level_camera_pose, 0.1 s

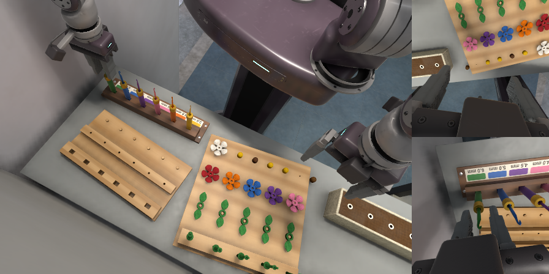R -221 525 424, 1 100 -2, 93 -2 -37, 30. L 285 418 126, 1 100 0, -71 1 70, 94. Base. Camera 663, 9 91 41, 99 -10 0
R445631356501600498593498463030 L571605282501600500429501570094 B500500500

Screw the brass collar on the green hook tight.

R445617357501600501593499463060 L571604282
